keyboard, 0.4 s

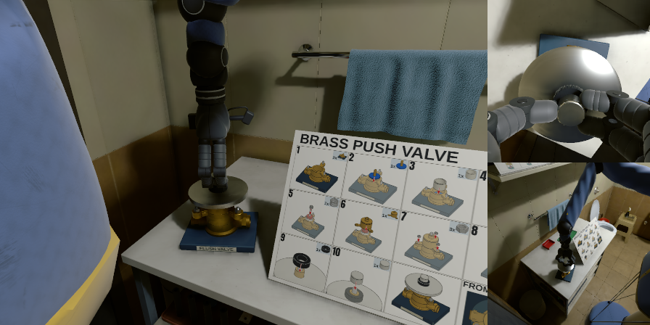R -73 330 632, 0 100 0, -4 0 -100, 20, tips 0 -22 159, 15 20 161, -15 21 161. Camera 1276, -2 42 91, 100 4 0

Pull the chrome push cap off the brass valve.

> x15 thumb 0 6 -9 index 0 -3 -7 middle 0 -3 -6
